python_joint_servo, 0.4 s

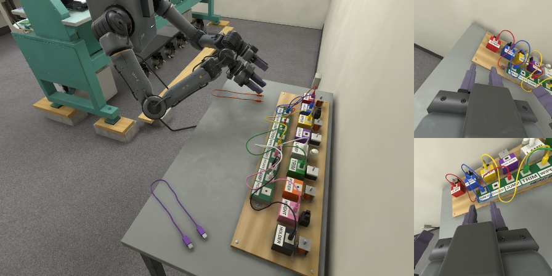R joints 31 25 -36 107 0 -76 65, 651 -175 150, 83 -9 -56, -28 -92 -27, 33. L joints 42 12 -51 96 9 -72 52, 667 10 158, 85 -8 -53, 2 -98 18, 33. Torso joints 387. Base. Camera 575 -1130 734, -12 71 -69, 99 17 0
right.servo_j([0.542, 0.444, -0.620, 1.873, -0.005, -1.329, 1.135])
right.gripper.move(0.033)
left.servo_j([0.725, 0.209, -0.885, 1.667, 0.154, -1.264, 0.915])
left.gripper.move(0.033)
torso.move(0.387)
base.move(0.000, 0.000, 0.000)

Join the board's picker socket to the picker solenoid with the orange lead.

right.servo_j([0.575, 0.508, -0.638, 1.895, -0.215, -1.307, 1.045])
left.servo_j([0.748, 0.226, -0.915, 1.675, 0.061, -1.284, 0.821])
